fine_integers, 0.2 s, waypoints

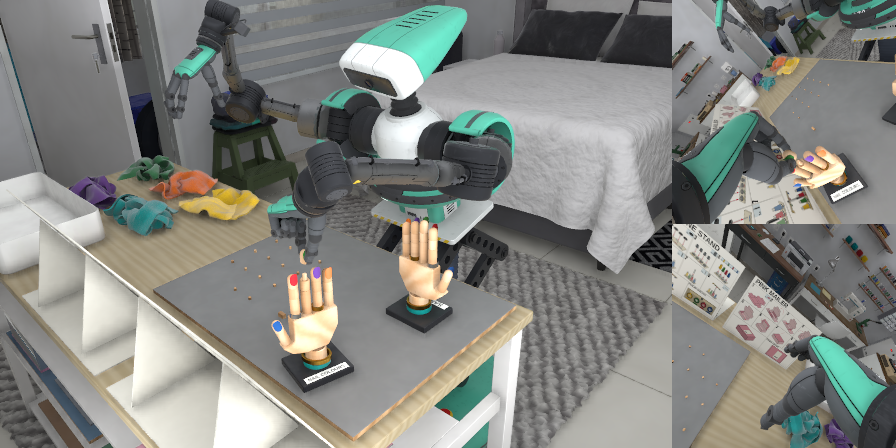R 461 -302 1193, 0 -1 -100, 100 0 0, 96, tips 15 -12 123, 21 106 124, 4 106 125, -13 107 122, -28 104 102. L 607 219 1060, 1 -13 -99, 27 95 -12, 5, tips 16 -32 124, 16 -58 126, 6 -45 63, -10 -43 56, -22 -42 51. Base. Camera 1127 875 1512, -60 -67 -44, -72 69 -6
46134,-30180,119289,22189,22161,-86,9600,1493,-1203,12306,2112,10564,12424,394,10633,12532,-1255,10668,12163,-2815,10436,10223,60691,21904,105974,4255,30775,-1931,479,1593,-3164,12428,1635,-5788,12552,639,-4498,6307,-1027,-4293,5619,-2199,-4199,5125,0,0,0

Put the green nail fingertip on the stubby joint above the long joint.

46105,-30183,119326,22188,22164,-77,9600,1492,-1200,12307,2112,10562,12425,393,10631,12533,-1256,10666,12164,-2816,10434,10224,60964,22129,104566,4417,30705,-1736,0,1703,-4501,12062,1809,-4504,12139,636,-4502,6301,-1062,-4246,5560,-2157,-4204,5130,1,-3,0
